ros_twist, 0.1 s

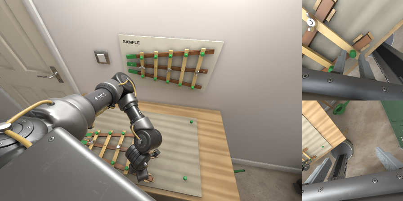R 453 -358 539, 0 0 -100, 0 -100 0, 110. L 257 190 65, 0 0 -100, -64 -77 0, 30. Base. Head 33 47. Camera 118 43 781, 58 37 -73, 54 -84 0

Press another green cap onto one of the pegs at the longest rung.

right_twist: {linear: {x: 0.000, y: 0.000, z: 0.000}, angular: {x: 0.00, y: 0.00, z: 0.00}}
right_gripper: {position: 0.110}
left_twist: {linear: {x: 0.000, y: 0.000, z: 0.000}, angular: {x: 0.00, y: 0.00, z: 0.00}}
left_gripper: {position: 0.030}
cmd_vel: {linear: {x: 0.000, y: 0.000}, angular: {z: 0.00}}
head: {pan: 0.00, tilt: 0.00}
